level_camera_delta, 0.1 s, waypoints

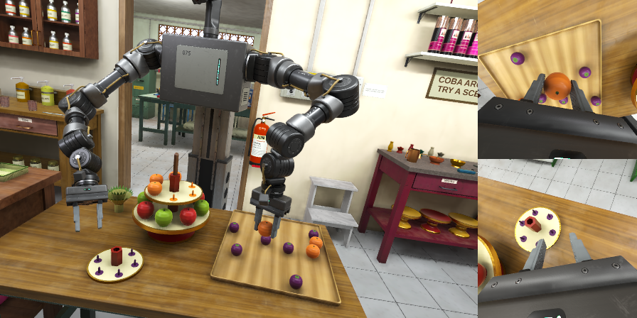R -388 481 722, 32 74 -58, -87 0 -49, 47. L 138 431 731, 0 100 0, -81 0 59, 47. Base. Camera 578, 4 29 96, 99 -13 0

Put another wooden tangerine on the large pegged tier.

R499500501500499500500 L421470524500500500490 B501500500
